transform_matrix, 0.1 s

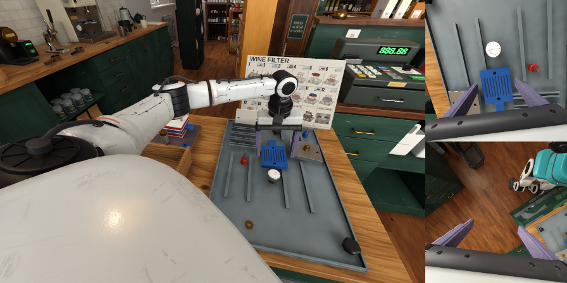R 360 -421 419, 0 0 -100, 0 100 0, 128. L 570 304 49, 9 -11 -99, -67 73 -14, 104. Base. Head 54 41. Camera 120 68 504, 44 61 -66, 81 -59 0
right matrix: -1.000 0.002 0.000 0.360 0.002 1.000 0.001 -0.421 0.000 0.001 -1.000 0.419; gripper: 0.128
left matrix: -0.736 -0.671 0.090 0.570 -0.677 0.728 -0.109 0.304 0.008 -0.141 -0.990 0.049; gripper: 0.104
base: 0.000 0.000 0.000
head: 0.943 0.721

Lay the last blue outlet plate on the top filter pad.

left matrix: -0.736 -0.671 0.090 0.572 -0.677 0.728 -0.109 0.303 0.008 -0.141 -0.990 0.032
